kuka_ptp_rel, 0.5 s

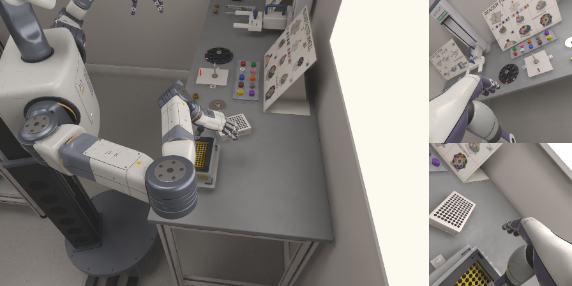R joints 96 42 -102 128 48 -82 93, 493 -111 125, 5 -2 -100, 100 -1 6, 96, tips 15 -23 117, 21 112 122, 4 112 122, -13 113 118, -28 105 102. L joints -33 67 76 118 86 -98 6, 345 518 271, 0 0 -100, -100 0 0, 96, tips 15 12 123, 21 -106 124, 4 -106 125, -13 -107 122, -28 -104 102. Torso joints 637. Base. Camera 345 -775 869, 14 64 -75, 98 -22 0

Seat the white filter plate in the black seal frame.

R: PTP_REL {A1 2.33, A2 -0.77, A3 -1.87, A4 -14.55, A5 20.67, A6 31.37, A7 -50.93}
R: SET_thumb({thumb_x 0.1, thumb_y 5.6, thumb_z 3.0})
R: SET_index({index_x 0.0, index_y -1.3, index_z 0.7})
R: SET_middle({middle_x 0.0, middle_y -0.8, middle_z 0.5})
R: SET_ring({ring_x 0.0, ring_y -1.6, ring_z 0.6})
L: PTP_REL {A1 0.06, A2 0.27, A3 0.13, A4 -0.32, A5 0.16, A6 -0.16, A7 -0.03}
SET_torso({t1 -2.3})
